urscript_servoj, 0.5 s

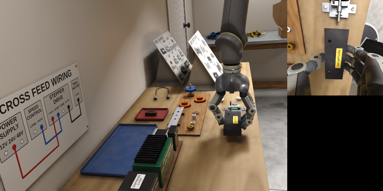R joints -15 32 -5 139 14 11 148, 397 57 63, 0 0 -100, -91 -40 0, 53, tips 0 -39 175, 30 37 178, 0 37 178, -30 37 178. Torso joints 881. Base. Camera -36 990 520, 64 -70 -32, -76 -64 -11
servoj([-0.2549, 0.5665, -0.0881, 2.4200, 0.2401, 0.1871, 2.5753])
rq_move(166)
set_thumb([0.000, -0.039, 0.175])
set_index([0.030, 0.037, 0.178])
set_middle([0.000, 0.037, 0.178])
set_ring([-0.030, 0.037, 0.178])
set_torso([0.881])
set_base([0.000, 0.000, 0.0000])

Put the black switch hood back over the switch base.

servoj([-0.0450, 0.5178, -0.1288, 2.3434, 0.1303, 0.3365, 2.3663])
rq_move(190)
set_thumb([0.000, -0.028, 0.174])
set_index([0.030, 0.031, 0.177])
set_middle([0.000, 0.031, 0.177])
set_ring([-0.030, 0.031, 0.177])
set_base([0.000, 0.000, 0.0001])
